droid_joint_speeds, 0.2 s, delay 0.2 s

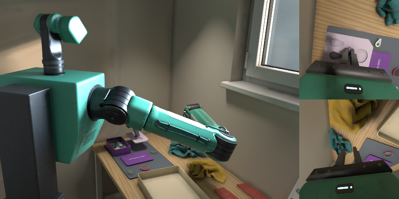R joints 29 66 -35 105 -118 68 139, 597 -446 189, 41 8 -91, -86 37 -36, 26. L joints 57 -4 -55 46 -136 69 -6, 756 -77 92, 24 -25 -94, -71 -71 0, 7. Torso joints 735. Base. Camera -774 -633 812, 92 28 -28, 30 -95 2

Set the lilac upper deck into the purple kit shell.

[0.00, 0.00, 0.00, -0.01, 0.01, -0.01, -0.01, 0.76, -0.32, 0.56, -0.01, 1.02, -0.01, 0.27, 0.32, 0.96, 0.000, 0.000, 0.000, 0.00]
